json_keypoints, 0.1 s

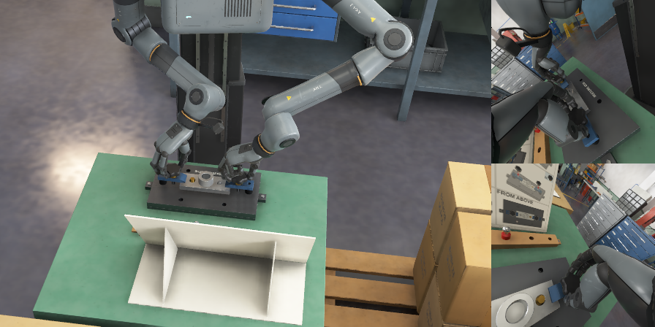R 267 -130 84, 1 0 -100, 45 -89 0, 38, tips 10 19 123, 26 71 124, 6 75 125, -14 42 57. L 307 49 85, -1 -1 -100, 28 96 -1, 38, tips 25 -20 124, 26 -77 126, 6 -72 125, -14 -43 57. Base. Camera 1655 -152 1350, -74 12 -67, 12 99 5
{"right": {"points": [266.2, -129.7, 203.7, 253.8, -103.5, 83.6, 280.3, -155.6, 83.7], "thumb": [10.4, 18.5, 123.1], "index": [25.8, 71.5, 124.5], "middle": [5.6, 75.5, 125.0], "ring": [-13.5, 42.5, 56.6]}, "left": {"points": [308.9, 50.5, 204.5, 315.2, 77.2, 84.1, 299.2, 21.7, 84.9], "thumb": [24.8, -20.2, 123.7], "index": [26.3, -77.2, 125.6], "middle": [5.6, -71.9, 125.1], "ring": [-13.5, -42.6, 56.5]}, "base": [0.0, 0.0, 0.000]}

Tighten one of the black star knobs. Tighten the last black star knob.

{"right": {"points": [264.6, -129.4, 203.4, 251.8, -102.1, 83.5, 278.0, -155.7, 83.3], "thumb": [8.8, 17.6, 123.1], "index": [25.7, 71.9, 124.4], "middle": [5.6, 75.9, 124.9], "ring": [-13.3, 41.8, 57.1]}, "left": {"points": [306.8, 50.9, 204.9, 313.8, 78.7, 84.7, 296.1, 22.1, 85.2], "thumb": [25.3, -18.7, 123.7], "index": [26.3, -78.6, 125.6], "middle": [5.6, -72.2, 124.9], "ring": [-13.4, -42.3, 56.2]}, "base": [-0.1, 0.0, 0.000]}
